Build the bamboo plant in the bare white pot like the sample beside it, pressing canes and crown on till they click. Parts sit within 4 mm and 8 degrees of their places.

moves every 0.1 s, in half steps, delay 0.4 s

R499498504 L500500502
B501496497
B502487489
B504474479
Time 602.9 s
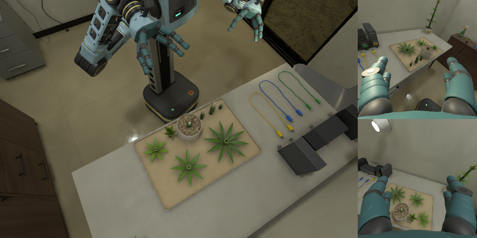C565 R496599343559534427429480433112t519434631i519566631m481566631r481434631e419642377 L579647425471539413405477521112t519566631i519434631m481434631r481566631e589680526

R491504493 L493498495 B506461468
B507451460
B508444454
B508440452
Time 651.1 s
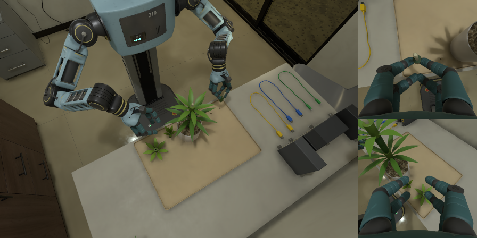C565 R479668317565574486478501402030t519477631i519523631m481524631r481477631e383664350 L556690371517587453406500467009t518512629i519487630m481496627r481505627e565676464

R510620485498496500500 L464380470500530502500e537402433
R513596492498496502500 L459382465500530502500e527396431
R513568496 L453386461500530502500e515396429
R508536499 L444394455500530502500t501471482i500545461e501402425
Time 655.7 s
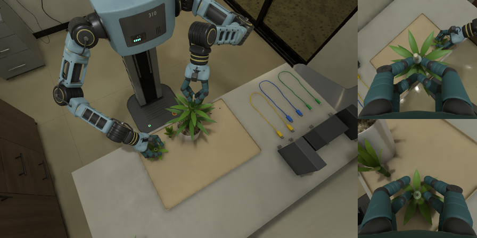C565 R480714309565575490485500401025t519479631i519521631m481520631r481479631e384676360 L519649340494586450403507523009t518512629i519487630m481496627r481505627e568638417

hold
hold
R502498502
hold
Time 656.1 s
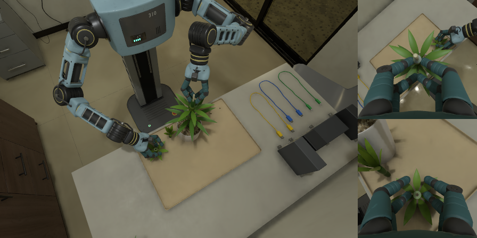C565 R481714309565576490485500401025t519479631i519521631m481520631r481479631e384676360 L520649340494586450403507523009t518512629i519487630m481496627r481505627e568638417

hold
R502500502 L500508500
L500514498
L500520498
L500524498
L501526496
L503522496t501469480i500544463
L502512498
L502502500
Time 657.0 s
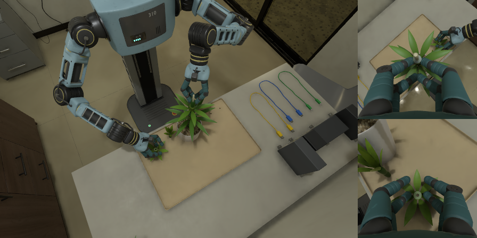C565 R481714309565575490485500401025t519479631i519521631m481520631r481479631e384676360 L519649340494586449403507523009t518512629i519487630m481496627r481505627e569639417

L502500500
hold
hold
hold
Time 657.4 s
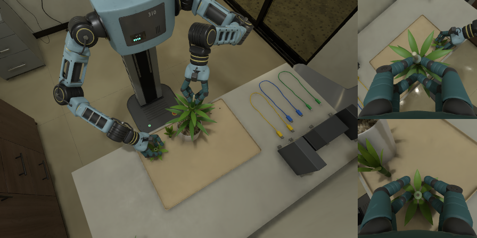C565 R481714309565575490485500401025t519479631i519521631m481520631r481479631e384676360 L519650340494585448403507523009t519512628i519487630m481496627r481505627e569639417

L499498504
L501496504
L501494504
hold
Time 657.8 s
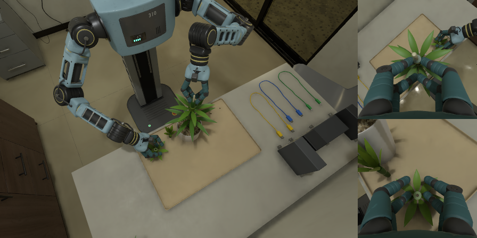C565 R481714309565576490485500401025t519479631i519521631m481520631r481479631e384676360 L519649340494586450403507524009t519512628i519487630m481496627r481505627e569639417

hold
Rt500505500i500496500m500496500r500506500 L499496504t500476487i500537475m500529478r500471479
R500500502 L499498504t500491496i500514494m500511494r500489494
Rt500505500m500496500 Lt500501500i500499500m500499500r500501500
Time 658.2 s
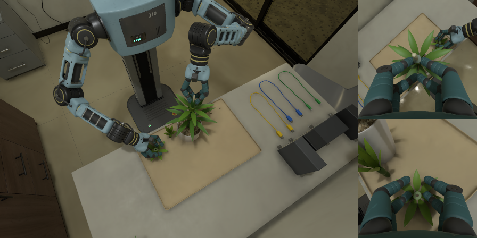C565 R481714309565576490485500401025t519479631i519521631m481520631r481479631e384676360 L520649340494587450403507523009t519512629i519487630m481496627r481505627e568638417

Rt500501500i500499500m500498500r500503499 Lt500503500i500497500m500497500r500503500
Rt500503499i500494498m500494498r500507497 Lt500505500i500496500m500496500r500505500
R500496502t500506497i500490496m500489496r500512495 L502498502t500519501i500483499m500479502r500520502
R500482502t500507497i500489496m500487495r500513495 L503486509t500519501i500483500m500477503r500522503
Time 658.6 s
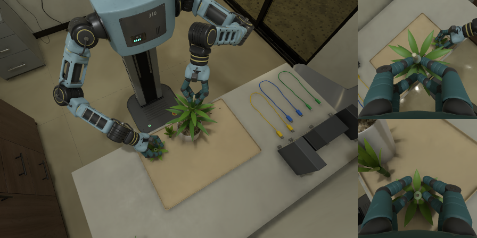C565 R481715309565576490485500401018t519484631i519517631m481517631r481484631e384676360 L519649340494587450403507523012t519513629i519485631m481495628r481506627e568638417

R498460502 L504470517t500513502i500487501m500480503r500519503
R490428497m500489496 L511450532493504505500m500488502r500511502
R483402493 L519436545487510508500i500498500m500494501r500506501
R479384491t500494503i500509504m500499501r500499501e490468474 L531428561476516512500e541510561
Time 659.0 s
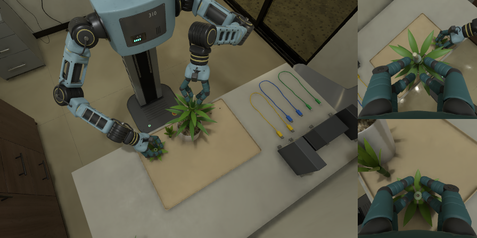C565 R481714309565576490485500401007t519488629i519511628m481516630r481486630e384676360 L520649340494587450403507523033t519525630i519476631m481484629r481517629e568638417

R481374491e496468471 L538428569471518516500
R487372494r500499501 L544432571467520519500
R492372499 L544436569466522521500
R500372502 L544438569467522519500m500499500
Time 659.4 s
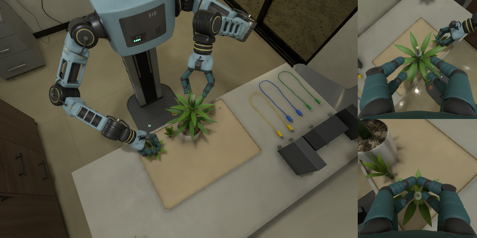C565 R478699307565575490485499401001t519490629i519507627m481516631r481485631e381671357 L522639347489583445404505527050t519533631i519467631m481468631r481532631e573636422

R505372507r500501499 L542438569469520518500
R513372510m500498499 L536448558478514513500
R518372515r500502499 L526460544484510510500
R524374518e558462454 L514478524
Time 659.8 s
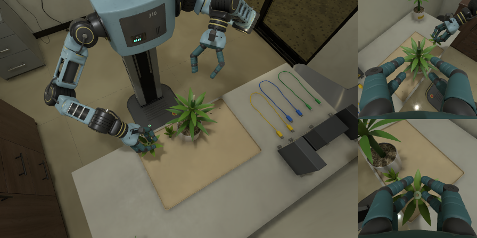C565 R476680306565576490485499401013t519485631i519515631m481516632r481483632e381667353 L528628357475570433407501537050t519533631i519467631m481468631r481532631e579640434

R529378521r500503499 L506490511
R539380524m500498499
R548386530
R559394539r500503499
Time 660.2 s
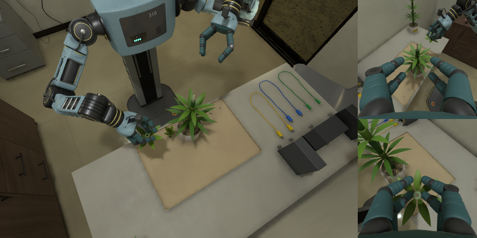C565 R479658308565576490485499401014t519485631i519515631m481516631r481483631e386660345 L533620366464558427410500544050t519533631i519467631m481467631r481532631e582643449

R570402547
R581416553m500497500r500504499
R590430558500500498500
R598448561e578446492
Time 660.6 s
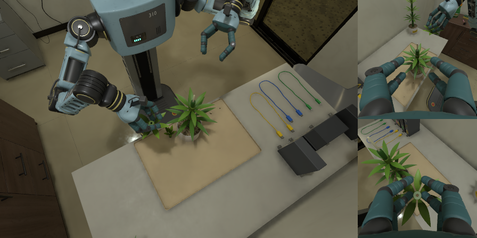C565 R486638312564576490485500401014t519485631i519515631m481516631r481484631e398652338 L534619366464558427411500545050t519533631i519467631m481467631r481532631e582643451

R601462564e579448498
R600478562r500504499
R592492559
R570508545
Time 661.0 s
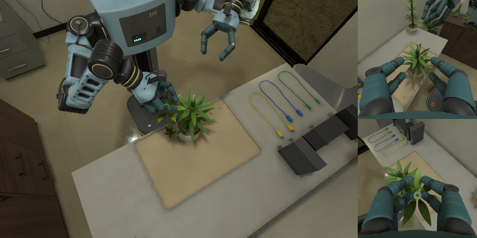C565 R502623322564576490485500401014t519485631i519515631m481516632r481484631e417639333 L534619367464558427411500545050t519533631i519467631m481467631r481532631e582643451

R546518529
R520520515m500496498
R505516505r500504499
R498512502
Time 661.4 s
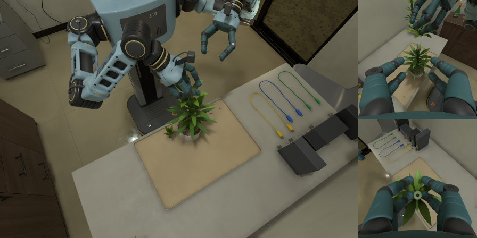C565 R518620332564576490485500401014t519485631i519515631m481516632r481484631e429633334 L534619367464558427411500545050t519533631i519467631m481467631r481532631e582643451

hold
R498506502
R498502502r500505499
Rm500496499
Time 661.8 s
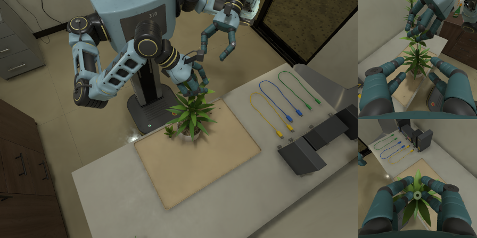C565 R521623334565575490485500401014t519485631i519515631m481515631r481484631e430634335 L534619367463558427411500545050t519533631i519467631m481467631r481532631e582643451

hold
Rr500505498
hold
hold
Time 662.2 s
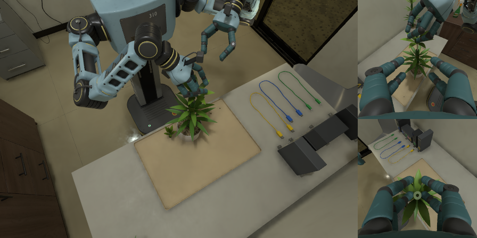C565 R521624334565575490485500401014t519485631i519515631m481515631r481484632e430635335 L534619367463558427411500545050t519533631i519467631m481467631r481532631e582643451

R496500501 L496500501
R494500501
hold
Rm500495498 L496498501
